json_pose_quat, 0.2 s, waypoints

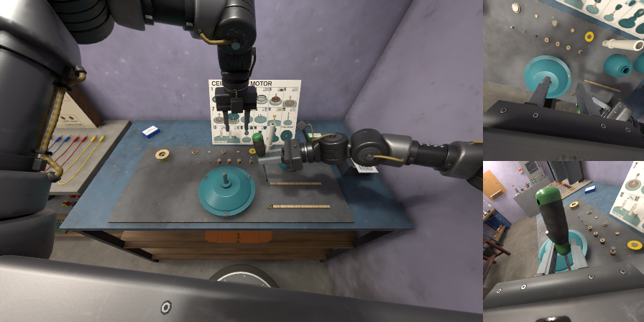R 486 -29 182, 4 94 -35, 97 -11 -19, 26. L 544 64 260, 0 0 -100, 19 -98 0, 50. Base. Head 6 50. Camera 127 7 587, 64 6 -77, 10 -100 0
{"right": {"position": [0.486, -0.029, 0.182], "rotation": [0.437, -0.648, -0.504, -0.368], "gripper": 0.026}, "left": {"position": [0.544, 0.064, 0.260], "rotation": [0.000, 0.996, 0.094, 0.000], "gripper": 0.050}, "base": [0.000, 0.000, 0.000], "head": [0.099, 0.872]}

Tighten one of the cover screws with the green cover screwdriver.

{"right": {"position": [0.493, 0.011, 0.206], "rotation": [0.511, -0.507, -0.550, -0.423], "gripper": 0.000}, "left": {"position": [0.545, 0.064, 0.260]}}
